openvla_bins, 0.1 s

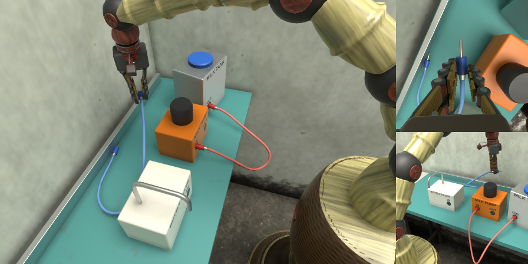R -193 -125 820, -1 60 80, 97 -19 15, 18. Base. Camera 749, -2 -68 -74

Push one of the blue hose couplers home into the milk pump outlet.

143 120 128 127 120 120 0 128 128 128
